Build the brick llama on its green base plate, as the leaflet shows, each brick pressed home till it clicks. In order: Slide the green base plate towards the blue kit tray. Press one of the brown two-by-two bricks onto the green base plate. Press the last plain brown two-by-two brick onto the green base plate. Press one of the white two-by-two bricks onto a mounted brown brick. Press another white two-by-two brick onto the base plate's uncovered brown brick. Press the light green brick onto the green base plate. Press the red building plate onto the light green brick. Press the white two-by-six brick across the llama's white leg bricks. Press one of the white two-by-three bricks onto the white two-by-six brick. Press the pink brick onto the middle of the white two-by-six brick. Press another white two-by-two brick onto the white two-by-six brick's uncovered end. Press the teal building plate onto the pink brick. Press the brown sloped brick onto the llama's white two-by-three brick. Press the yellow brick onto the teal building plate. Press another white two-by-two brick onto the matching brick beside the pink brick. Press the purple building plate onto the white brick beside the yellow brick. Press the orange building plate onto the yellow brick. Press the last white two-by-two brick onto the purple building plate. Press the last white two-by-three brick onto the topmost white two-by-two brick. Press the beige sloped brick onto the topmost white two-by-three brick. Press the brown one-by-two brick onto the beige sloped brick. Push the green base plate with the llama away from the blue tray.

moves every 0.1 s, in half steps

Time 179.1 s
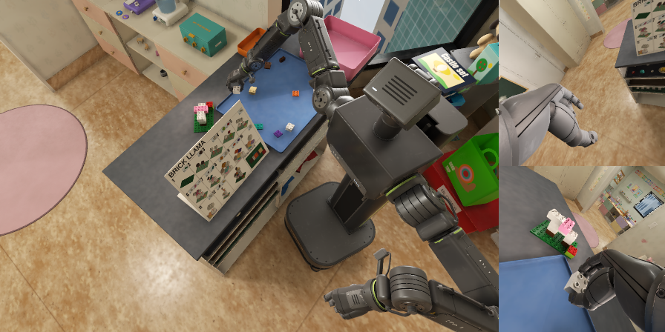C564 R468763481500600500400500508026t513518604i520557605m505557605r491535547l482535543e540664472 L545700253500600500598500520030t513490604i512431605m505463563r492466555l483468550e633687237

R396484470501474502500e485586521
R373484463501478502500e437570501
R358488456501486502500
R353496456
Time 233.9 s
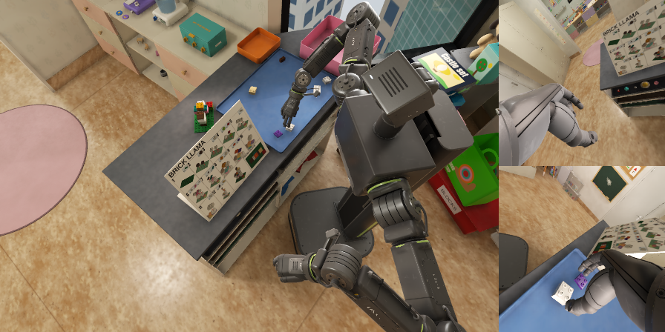C564 R533773439500600500447500415050t512508604i520570606m505571605r492534555l482533550e594680482 L514700271500600500599500489030t513490604i512431605m505463563r492466555l483468550e593686228

R500572504503500501500t500506500i500495500m500495500
R502572504t500504500i500495500m500495500
R501554502t500503500i500494500m500495500
R502534499t500504500i500495500m500495500
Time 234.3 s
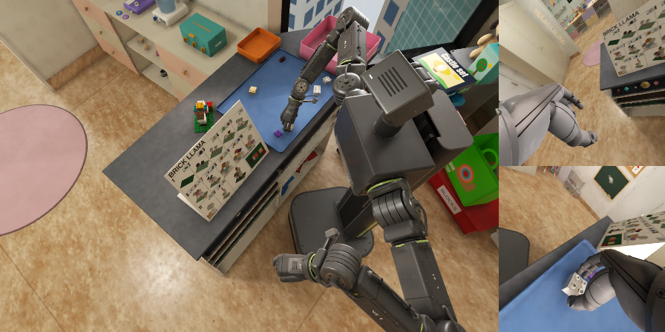C564 R532784440500600501447500415038t512514605i520563606m505565605r492534555l482533550e586685485 L514700272500600500599500489030t513490604i512431605m505463563r492466555l483468550e593686228

R502516499t500504500i500494500m500495500
Rt500504500i500493500m500495500
Rt500504500m500495500
Rt500502500i500498500m500495500
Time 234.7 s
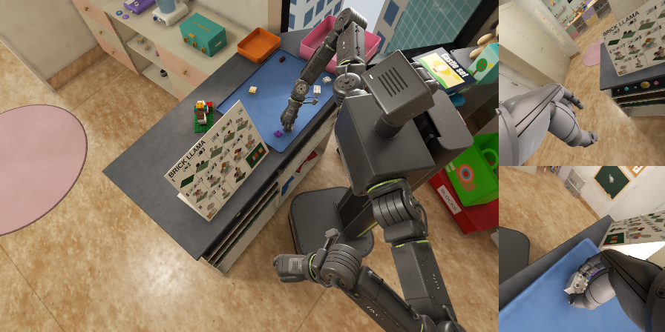C564 R533786440500600501447501415029t512516605i520558606m505559606r492534555l482533550e585686485 L514700271500600500599500489030t513490604i512431605m505463563r492466555l483468550e593686228

Rt500500499i500499499m500495500
Rt501505499i500495499m500498499
Rt501514497i499491498m500496498r500500498l500500499
Rt502522495i499489497m499493497l500500498
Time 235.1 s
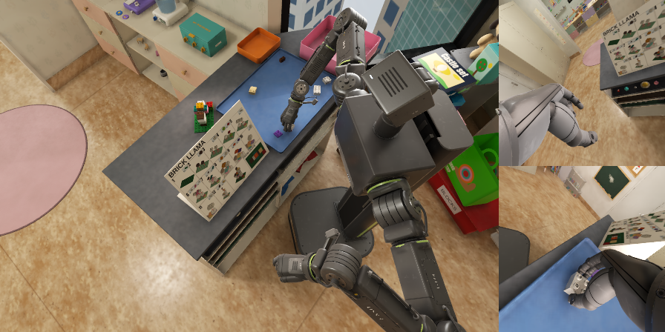C564 R533786440500600501447501415028t512517604i520556606m506557605r492534555l482533549e585686485 L514700272500600500599500489030t513490604i512431605m505463563r492466555l483468550e593686228

Rt502524494i498488497m499491497r500500497
Rl501500498
Ri498488496m500491496r500500498l501500498
Ri498487496r500500498
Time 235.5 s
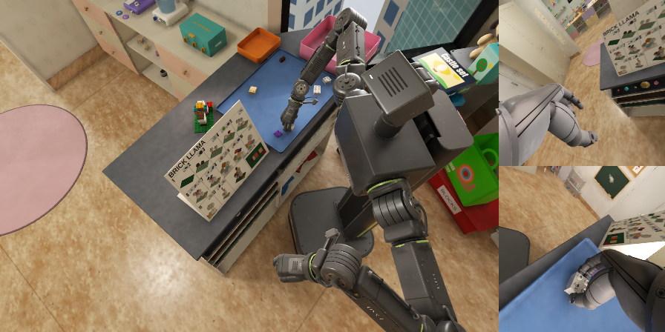C564 R533786440500600501447501415026t512518605i520556606m505557605r492534552l483533547e585686485 L514700272500600500599500489030t513490604i512431605m505463563r492466555l483468550e593686228

R501490502r500500498l500500498
R501472502
R494442502500504500500m500491497r500500498l500500498
R481408506498508501500
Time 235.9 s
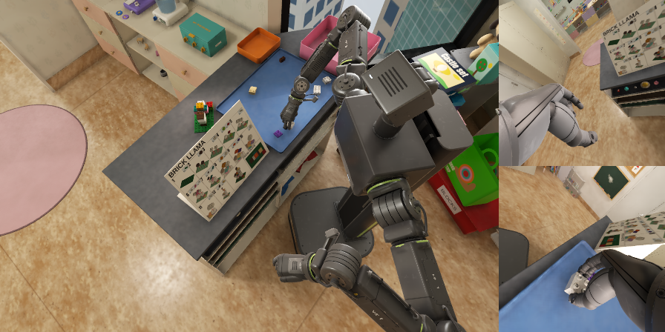C564 R532780440500600501446501416026t512518605i520556606m506557605r492534550l483533545e587684484 L514700272500600500599500489030t513490604i512431605m505463563r492466555l483468550e593686228

R450396519500516500500
R411410536500522500500r499501498l500501499
R378438550499530498500
R357462557497534499500
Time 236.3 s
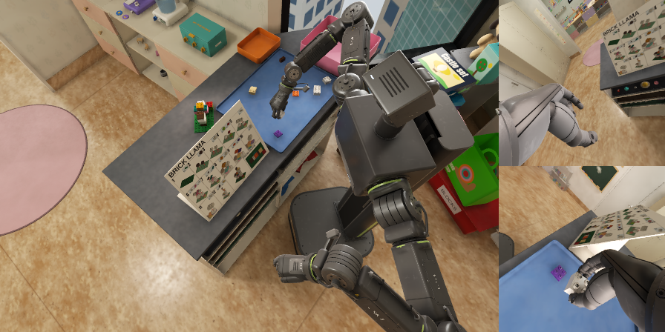C564 R517766446501600501435501424026t512518605i520556606m506557605r491535548l482534544e589680483 L514700271500600500599500489030t513490604i512431605m505463563r492466555l483468550e593686228

R349476560500538500500
R347480559501542502500
R346480557501544502500
R347478554501546502500
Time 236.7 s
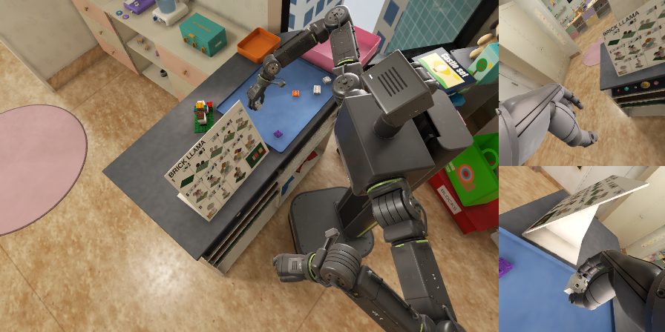C564 R491763456502600500419501441026t512518605i520556606m506557605r491535548l482534543e574684486 L514700272500600500599500489030t513490604i512431605m505463563r492466555l483468550e593686228

R345476549501546502500
R343472540502546504500
R342466532503546503500
R343462525503544503500
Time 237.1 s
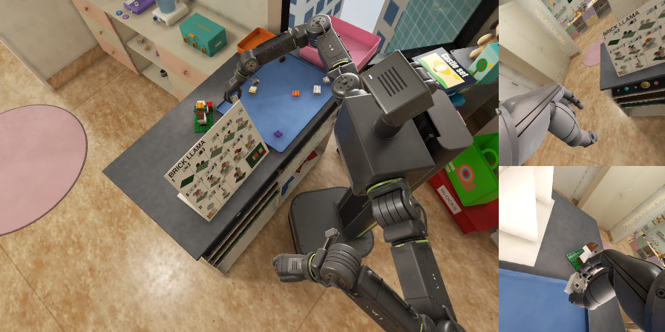C564 R465758463502600500407502464026t512518605i520556606m506557605r491535548l482534543e557691484 L514700272500600500599500489030t513490604i512431605m505463563r492466555l483468550e593686228

R342466522503542503500
R338474519502540504500e371534446
R343492519503536501500
R353514517503530503500
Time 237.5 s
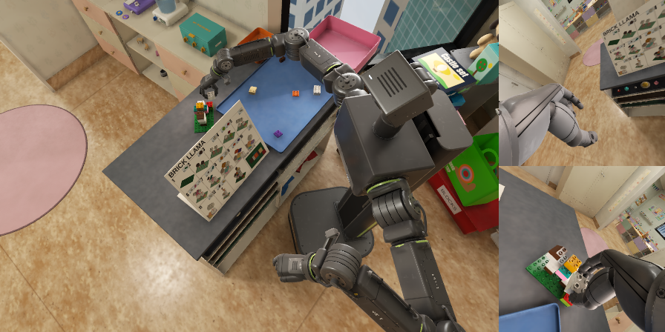C564 R438755467502600500401502486026t512518605i520556606m506557605r491535548l482534543e536698476 L514700272500600500599500489030t513490604i512431605m505463563r492466555l483468550e593687228

R385532512503522503500
R433546507503514503500
R473546503
R496536502
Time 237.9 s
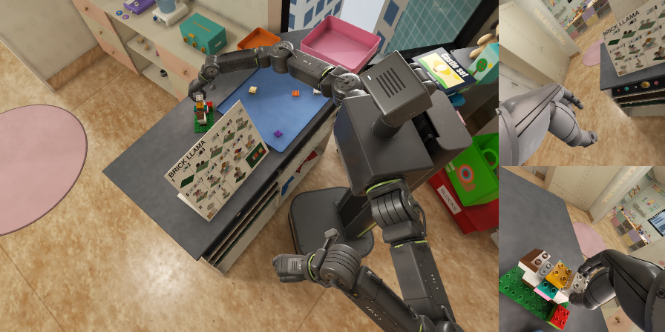C564 R426762468502600500400502493026t512518605i520556606m506557605r491535548l482534543e522703465 L514700271500600500599500489030t513490604i512431605m505463563r492466555l483468550e593687228

R503526501
R503516501t504523493m499491497r500501499l500501499
R500512500
hold
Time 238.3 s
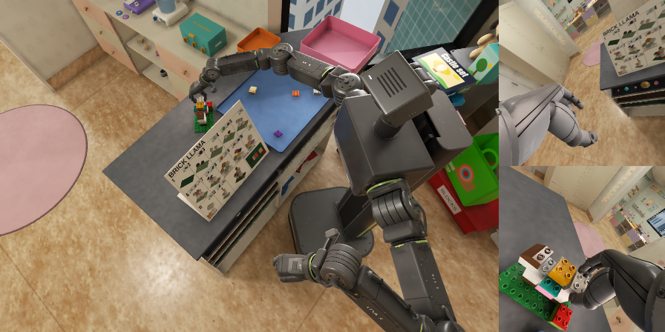C564 R426765468501600501400501494026t513518604i520556606m505557605r491535547l482535543e521705465 L514700272500600500599500489030t513490604i512431605m505463563r492466555l483468550e593687228

R502504499
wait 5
R502500499
R502496499
R501496497
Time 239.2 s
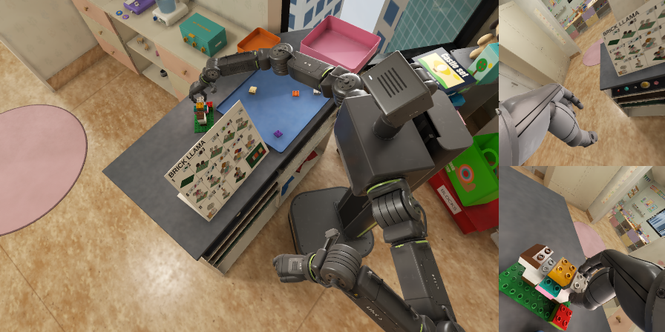C564 R426765468501600501400501494026t513518604i520556606m505557605r491536547l482535543e521705464 L514700271500600500599500489030t513490604i512431605m505463563r492466555l483468550e593687228

R500496496500502500500
R499496494
R501498493t502522493m499492497r500501500
hold
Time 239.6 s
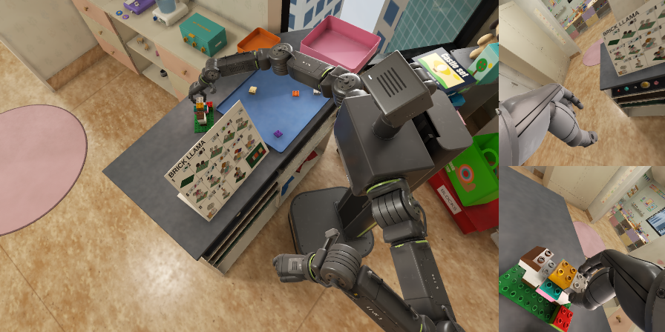C564 R426765467501600501400501494026t513518604i520556606m505557605r492536547l482535543e521705464 L514700272500600500599500489030t513490604i512431605m505463563r492466555l483468550e593687228

R501502497
R502506499
R502508499
R502512499
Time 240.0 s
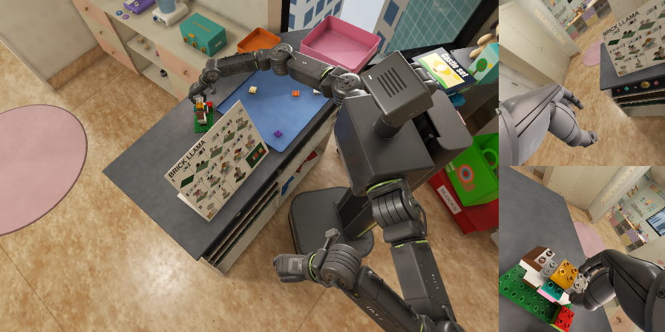C564 R426765467501600501400501494026t512518604i520556606m504557605r492536547l482535543e521705464 L514700271500600500599500489030t513490604i512431605m505463563r492466555l483468550e593687228

R502516499500502500500
R502518499
R502518499
hold
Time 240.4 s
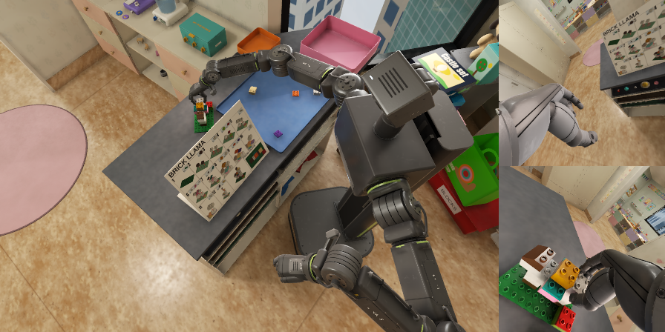C564 R426767467501600501400501496026t511518604i519556605m504557604r492536547l482535543e520706464 L514700271500600500599500489030t513490604i512431605m505463563r492466555l483468550e593687228

hold
R503506501t502517497i499491498m500494499
R503500501t501506499i500497499m500498499
R503498501t500499500i500501500m500501500
R503496501t500499500i500501500m500501500
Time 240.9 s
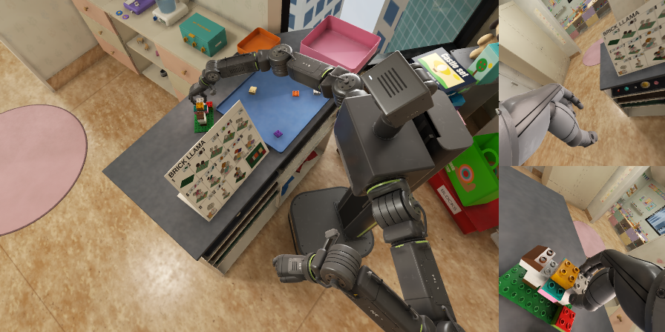C564 R426766467501600501400501495029t511516604i520557605m504558605r492536547l482535543e521705464 L514700271500600500599500489030t513490604i512431605m505463563r492466555l483468550e593687228

R503474501t500499500i500502500m500502500
R504450500t500498500i500502500m500502500
R504430498t500495500i500507500m500506500r500499501l500499501
R504428498t501493500i500509500m500508500r500500503
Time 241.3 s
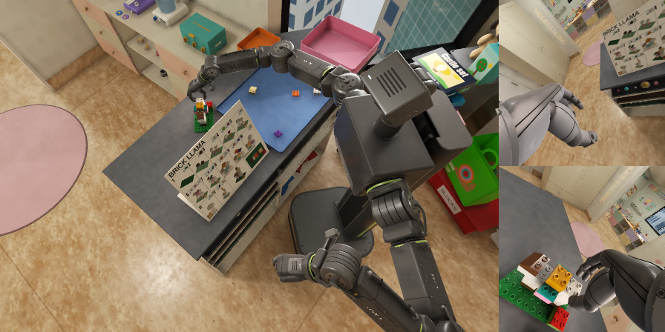C564 R426759467501600501400501495037t511512604i520562606m504562605r492536547l482535543e522703466 L514700272500600500599500489030t513490604i512431605m505463563r492466555l483468550e593687228

R502446499t501497500m501507500r500499504l500499503
Rl500499503
Rr500498505l501499505
hold
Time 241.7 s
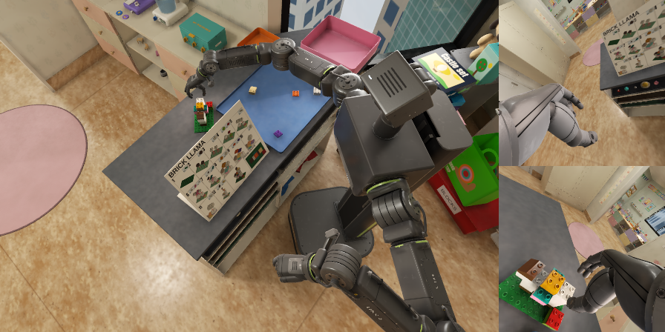C564 R426754467501600501400501495044t512510604i520567606m505567605r492534553l482533547e522700467 L514700272500600500599500489030t513490604i512431605m505463563r492466555l483468550e593687228

Rl500500502
Rr500500502l500500501
Rl500500501
hold
R504498500l500500501
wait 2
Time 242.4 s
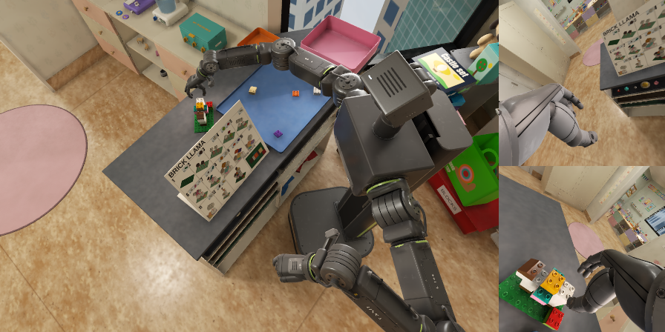C564 R426754467501600501400501495044t512511604i520567606m505567605r492534555l482533550e523700467 L514700272500600500599500489030t513490604i512431605m505463563r492466555l483468550e593687228

hold
R502498499
Rt500498501i499504501m500496499
Rt500492501i497511501m499486491
Rt500484500i495517499m499474477
Rt501482499i495517498m500474465
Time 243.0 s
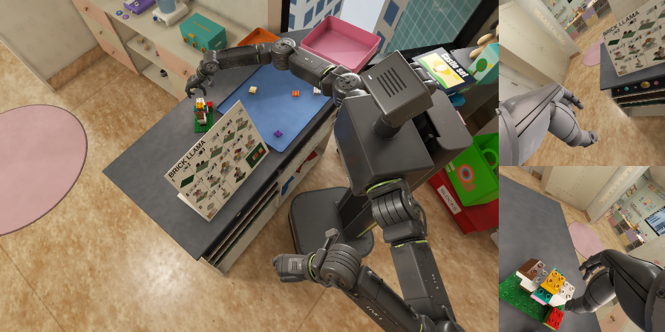C564 R426754467501600501400501495049t512503605i517578606m504553595r492534555l482533550e523700467 L514700272500600500599500489030t513490604i512431605m505463563r492466555l483468550e593687228

Rt501486498i496511497m501485469
Rm501494480
Rm500499493
Rm500499497
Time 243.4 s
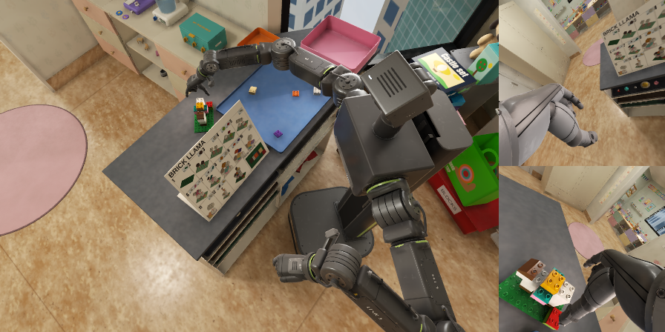C564 R426754467501600501400501495061t513490603i513589604m505537564r492534555l482533550e523700467 L514700272500600500599500489030t513490604i512431605m505463563r492466555l483468550e593687228

hold
hold
Rm500500499
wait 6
R506498499t500502501i500499501
R521498498500498500500t500509500i500490498e514492513
R543498495500494500500t500513496i500482490e535484531
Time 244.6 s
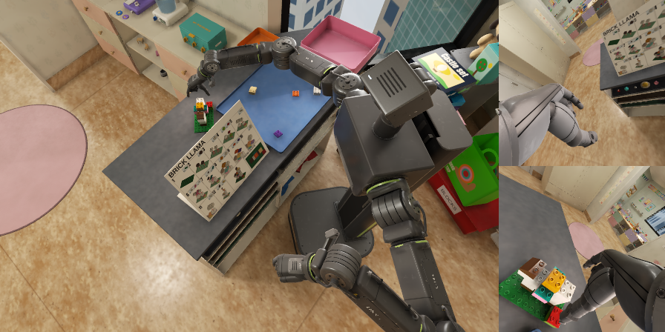C564 R427754467501600501400501495052t513495604i513582604m505537562r492534555l482533550e524700468 L514700272500600500599500489030t513490604i512431605m505463563r492466555l483468550e593687228

R581498492497488499500t500515490i500485489e570482553
R617498489495484498500t500512487i500490489
R647500488494478496500t500507491i500497495
R661500484493472494500t500504495i500498498
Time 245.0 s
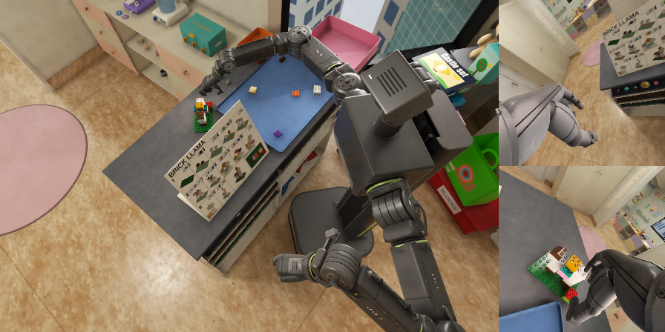C564 R446754465501600500401501485031t513509592i513568592m505537562r492534555l482533550e539697478 L514700272500600500599500489030t513490604i512431605m505463563r492466555l483468550e593687228

R666500482491468493500t500501500i500498499
R664502478491464493500t500505500i501494499m500500498r500500498l501500499
R660510467489464494500t499500500i500499500m501500500r500499500l501500500
R655520451489462494500t500504498i501496499m500500499r500500499l500500499e602468515
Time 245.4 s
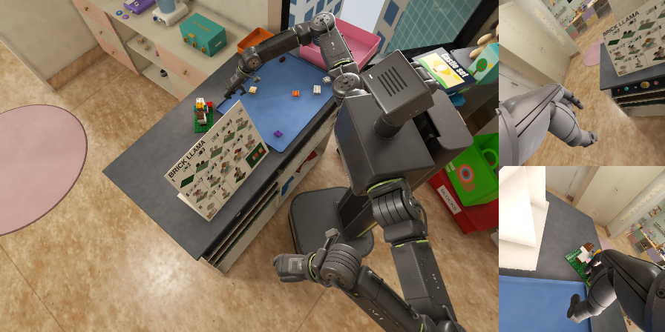C564 R474755461504600496406503466026t513512592i514565591m506537561r492534555l482533549e560690485 L514700272500600500599500489030t513490604i512431605m505463563r492466555l483468550e593686228

R646532436488462492500t500499499i499503501m500500501r500500501l500500501
R639540424487464495500i499503500
R633548415487466495500
R629550410488468497500
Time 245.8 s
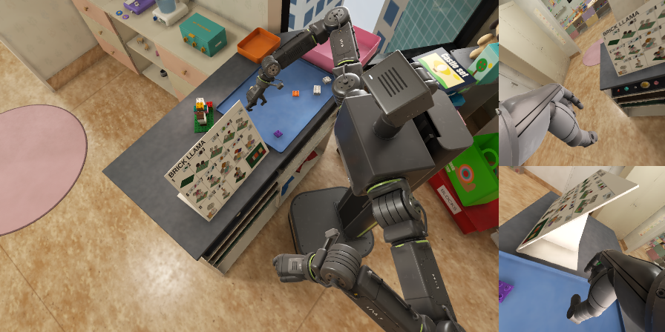C564 R497762448508599491415502447028t513511591i513568591m505537562r492534555l482533550e574685486 L514700272500600500599500489030t513490604i512431605m505463563r492466555l483468550e593686228

R627550411490470496500
R618546415490474498500
R597536431492482497500
R570526451495488498500
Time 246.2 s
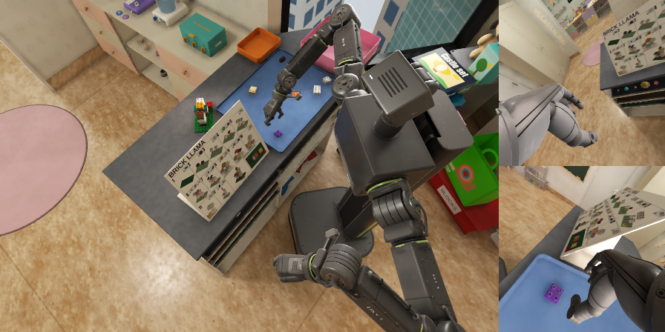C564 R515769435510599488423500436029t513511591i513568591m505537562r492534555l482533550e579682485 L514700271500600500599500489030t513490604i512431605m505463563r492466555l483468550e593686228

R540514472
hold
hold
hold
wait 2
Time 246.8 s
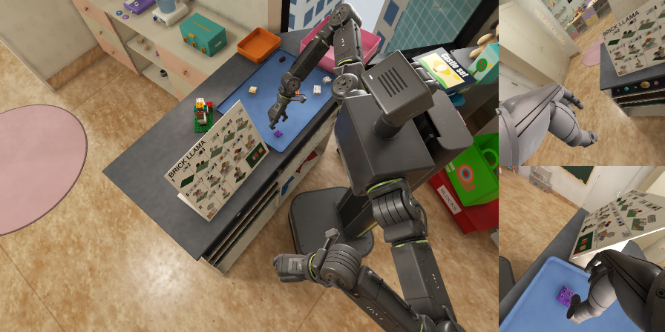C564 R519771432511599487424500435029t513511591i513568591m505537562r492534555l482533550e579682485 L514700272500600500599500489030t513490604i512431605m505463563r492466555l483468550e593686228

hold
R500500500
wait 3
R502500499
hold
hold
R500536500
R500570500
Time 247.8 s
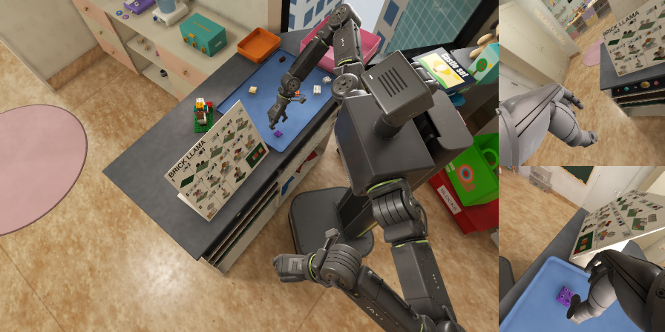C564 R518772432511599487424500435029t513511591i513568591m505537562r492534555l482533550e578682485 L514700271500600500599500489030t513490604i512431605m505463563r492466555l483468550e593686228

R500590500500502500500
R501584502
R503564501
R503546501500500500500
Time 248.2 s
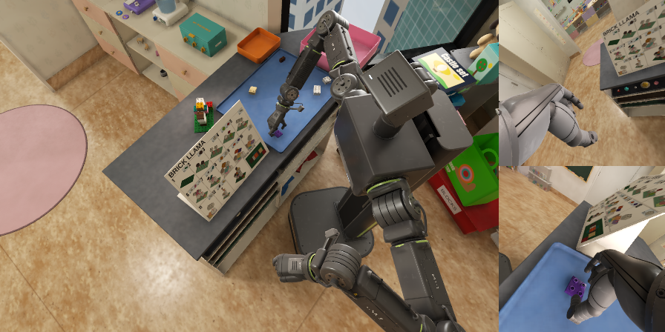C564 R518786432512598487424500435029t513511591i513568591m505537562r492534555l482533550e568689486 L514700272500600500599500489030t513490604i512431605m505463563r492466555l483468550e593687228

R503528501
R501516502
hold
Rt499500500
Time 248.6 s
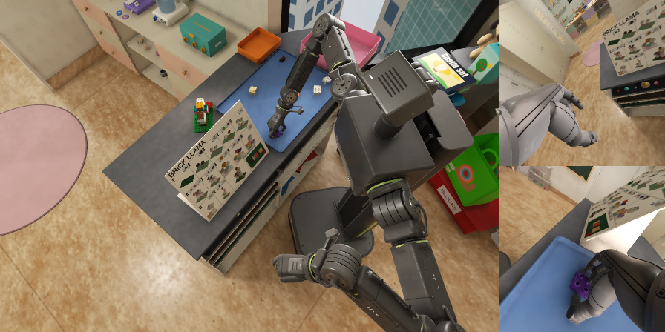C564 R518790432512598487424500435028t513511591i513568591m505537562r492534555l482533550e566690486 L514700271500600500599500489030t513490604i512431605m505463563r492466555l483468550e593686228

hold
hold
Rt500505500i501495500
hold
hold
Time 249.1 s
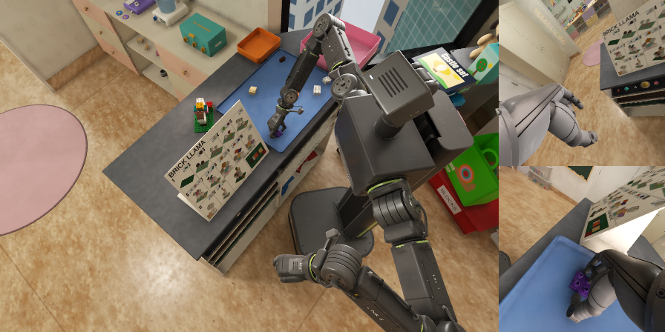C564 R518790432512598487424501435025t514514591i514565591m505537562r492534555l482533550e566690486 L514700271500600500599500489030t513490604i512431605m505463563r492466555l483468550e593687228

Ri500495500
Ri500495500
Rt500502500i500495500
Rt499497500i500495500
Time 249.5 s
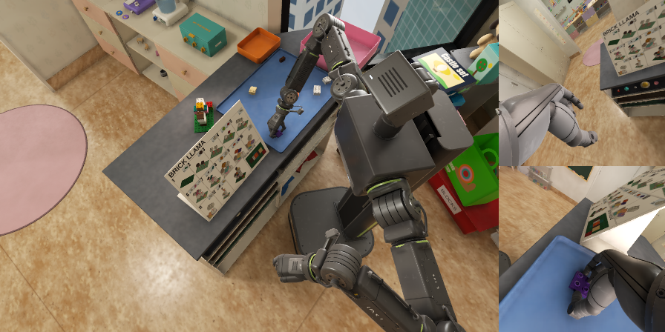C564 R518790432512598487424500435019t514516590i514559591m505537562r492534555l482533550e566691486 L514700271500600500599500489030t513490604i512431605m505463563r492466555l483468550e593687228

Ri500495500
Rt500501500i500499500
Rt500505500i500498499m500500498r500500498l500500498
Rt500506500m500500497
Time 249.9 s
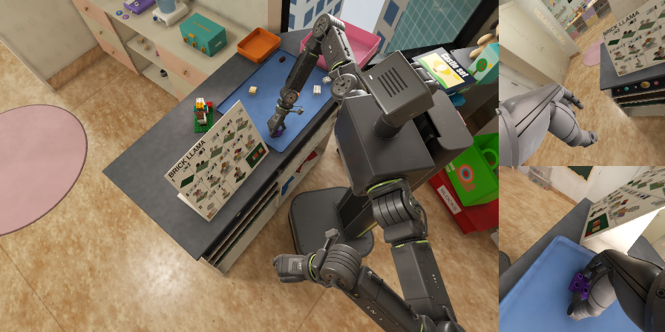C564 R518790432512598487424500435018t514516590i514557591m505537562r492534555l482533550e566691486 L514700271500600500599500489030t513490604i512431605m505463563r492466555l483468550e593686228

Rt501506499i501496498r500500497l501500498
Ri501494498m500500497l501500498
Rm500500497r500500498
Rt500504499r500500498l500500498
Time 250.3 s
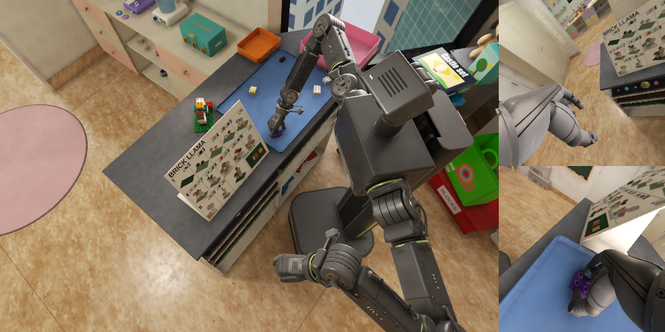C564 R518790432512598487424500435017t514518590i514558591m505537558r492534552l483533547e566691486 L514700272500600500599500489030t513490604i512431605m505463563r492466555l483468550e593686228

Rm500500497r500500498l500500498
hold
Rm500500498r500500498l500500498
Rm500500498r500500498
hold
R502498499
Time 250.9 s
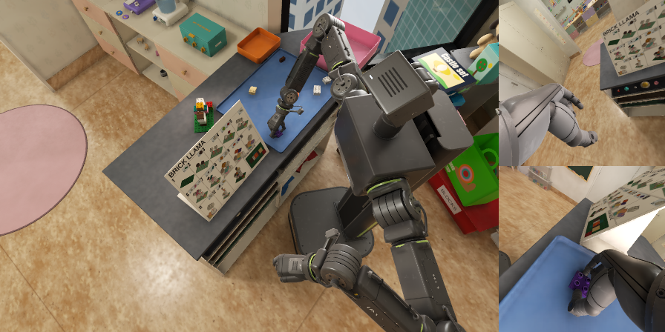C564 R518790432512598487424500435016t514519590i514558591m505537554r492533549l482533544e566691486 L514700272500600500599500489030t513490604i512431605m505463563r492466555l483468550e593686228

R502484499m500501499r500501499l500501499
R500460500
R492420508500504500500t499502499i501495499e557466502
R478390516500508500500t499501499i500496499m500500502r499501500l500501501e571462498
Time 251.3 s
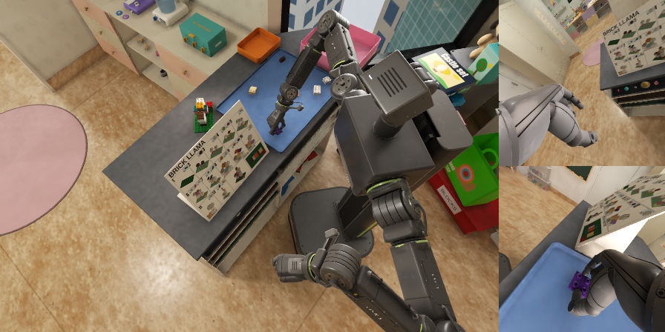C564 R517782433512598487423501436017t514518591i514558592m505538553r492534548l482534543e570688486 L514700272500600500599500489030t513490604i512431605m505463563r492466555l483468550e593686228

R446394541499514498500r499501501l500500501e556476498
R412414564500518496500t500502499i501495499e522498500
R384444584499524494500e481516502
R370464592499528494500t500503498i501495498
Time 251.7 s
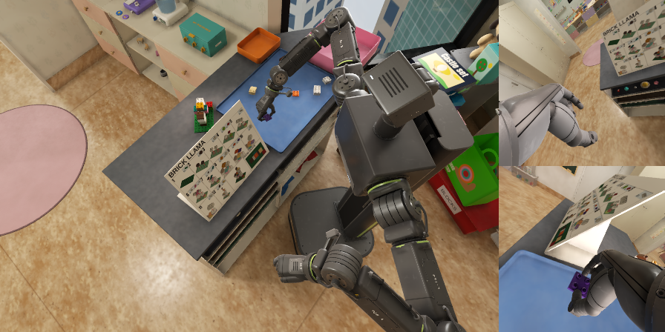C564 R503768444513598486417503445017t514518591i515558592m505538555r491535549l482534544e575686486 L514700271500600500599500489030t513490604i512431605m505463563r492466555l483468550e593687228

R364476595500530496500t500504498i501494498m500500499r500500499
R363478593502532495500r500501499l500501499
R359474582503532497500m500500498r500501498
R354468566505532496500
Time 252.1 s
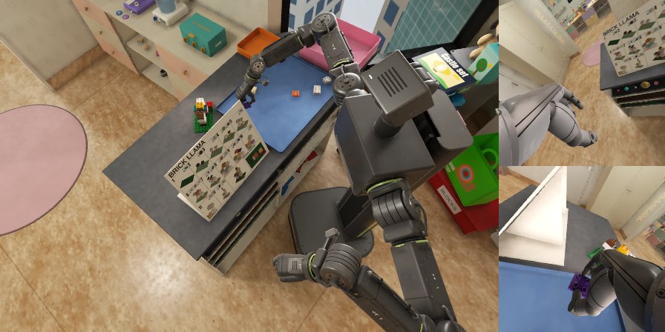C564 R479764459514598483408506460017t514518591i515558592m505538554r491536548l481535544e563690485 L514700272500600500599500489030t513490604i512431605m505463563r492466555l483468550e593686228

R346460548505532496500
R343456534505532496500
R341460524505532496500
R341470520506530498500e359522434
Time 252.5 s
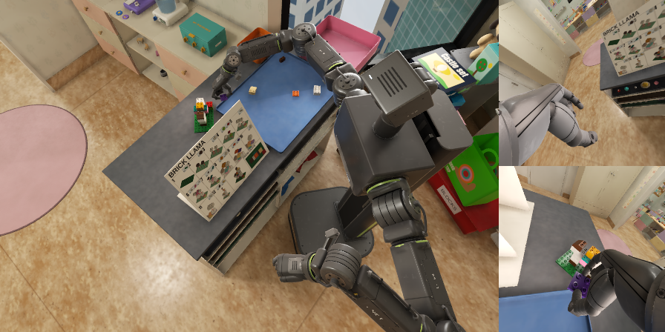C564 R452758465514597482403510478017t514518591i515558592m505537553r491536547l481535543e543696480 L514700272500600500599500489030t513490604i512431605m505463563r492466555l483468550e593687228

R347486519506526498500
R356500518506520499500
R388516513506514499500
R427530507506510499500
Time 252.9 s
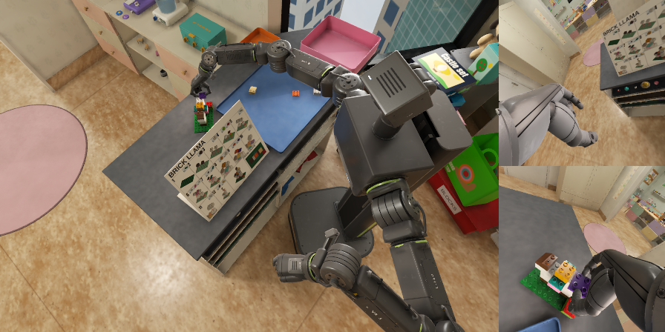C564 R429758468514597482401512488017t514518591i515558592m505537553r491536547l481535543e519700463 L514700272500600500599500489030t513490604i512431605m505463563r492466555l483468550e593687228

R464536502
R487534501
R498526501
R503518501i500495498l500500499
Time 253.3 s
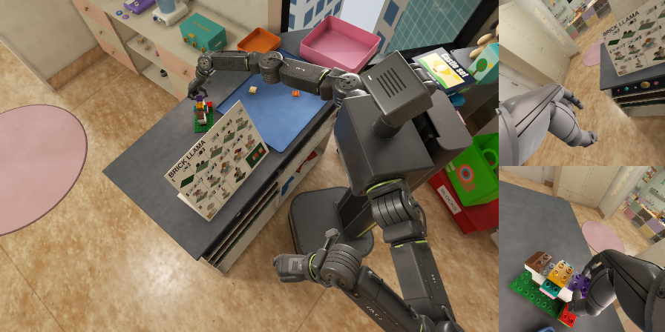C564 R426763468514598483401513490017t514518591i515558592m505537553r491536547l481535543e511704453 L514700272500600500599500489030t513490604i512431605m505463563r492466555l483468550e593687228

R502512499t500502499i500496499l501500500
R502508499t500501499i500497499m500500502r500499501l501499501
Rt499501499i500496499m500500503r500499502l501499502
Rt499502499r500499502
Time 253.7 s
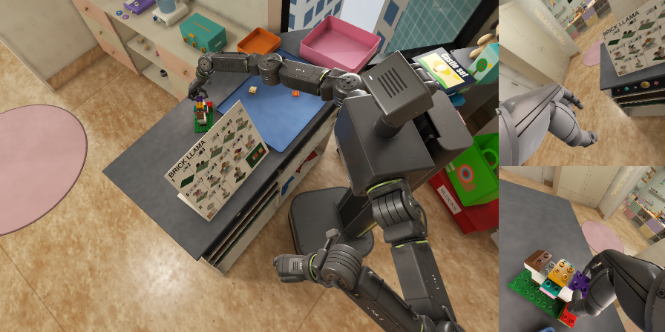C564 R426764468514598483401512490017t514518591i514558592m505537555r491535549l482534544e510705452 L514700271500600500599500489030t513490604i512431605m505463563r492466555l483468550e593687228

Ri501495499
Rt500503499i501495498
Rt500504499m500500499r500501499l500500499
Ri501494498m500500498
